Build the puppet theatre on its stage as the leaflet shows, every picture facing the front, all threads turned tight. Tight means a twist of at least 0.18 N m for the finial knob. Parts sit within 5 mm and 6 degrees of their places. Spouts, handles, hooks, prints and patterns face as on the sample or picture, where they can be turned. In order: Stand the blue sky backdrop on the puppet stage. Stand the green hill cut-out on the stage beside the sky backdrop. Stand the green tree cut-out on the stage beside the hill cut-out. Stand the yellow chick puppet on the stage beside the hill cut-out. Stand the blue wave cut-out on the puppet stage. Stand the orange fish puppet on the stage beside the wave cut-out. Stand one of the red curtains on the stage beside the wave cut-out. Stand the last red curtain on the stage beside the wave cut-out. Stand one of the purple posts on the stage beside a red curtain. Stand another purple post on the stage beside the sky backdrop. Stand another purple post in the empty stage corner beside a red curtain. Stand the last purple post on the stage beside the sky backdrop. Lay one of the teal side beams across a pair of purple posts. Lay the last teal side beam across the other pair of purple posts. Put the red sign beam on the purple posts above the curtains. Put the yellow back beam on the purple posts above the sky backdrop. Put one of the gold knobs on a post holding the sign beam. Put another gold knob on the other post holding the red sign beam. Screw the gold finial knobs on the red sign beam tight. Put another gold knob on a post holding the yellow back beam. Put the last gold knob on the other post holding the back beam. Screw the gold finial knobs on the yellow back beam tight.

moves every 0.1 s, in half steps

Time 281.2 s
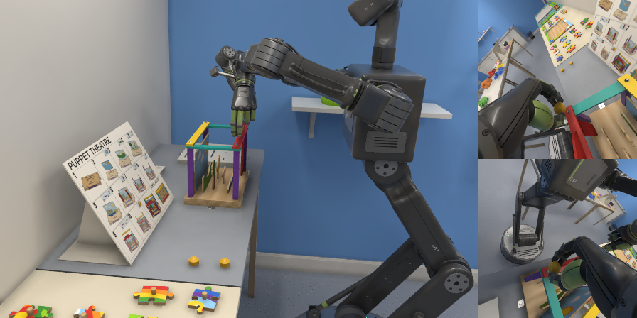C519 R506589644500600500563500423020t515530624i523566626m506565625r490541559l479540553e555557685 L499588577499600499505501600019t515468623i524435625m506434625r490457556l478458551e521527532

Lt501490497
R502496494 L501498496t501489497i498506498
Lt501488496i498507498m500506498
Lt501487496
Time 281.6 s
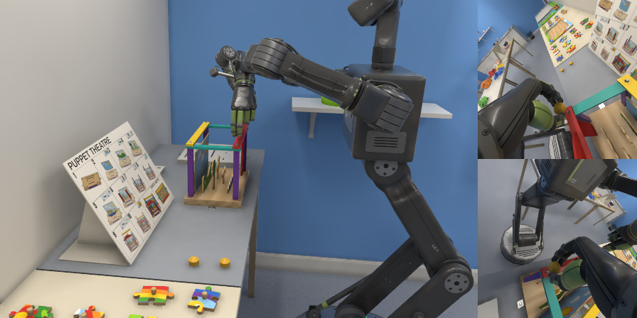C519 R507589644501600500563500423020t515530624i523566626m506565625r490541559l479540553e555556685 L499588576499600499505501600019t515468623i523435625m506435625r490457556l478458551e521527532

Lm501507498
L503498497t501486496
R501498499500506500500
R501498499500516500500
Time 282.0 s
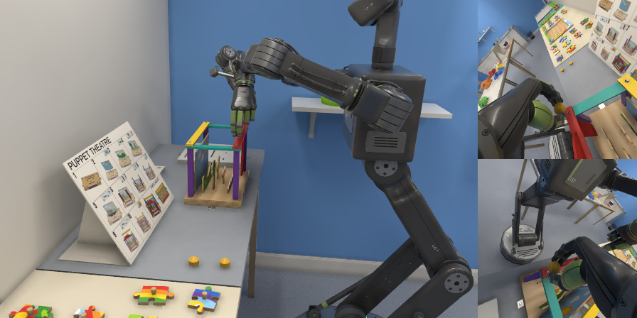C519 R506589644501600500562500421020t515530624i523566626m506565625r490541559l479540553e555557685 L499588576499600499505501600019t515468623i523435625m507434625r490457556l478458551e521527531

R503498497500524500500t499505498i500497499m500499500l500500501 Lt501488496i499507498
R503498497500524500500
R503498497499520501500 Lt501489497i499506499m500506498
Rt501507498i500496499m500497499
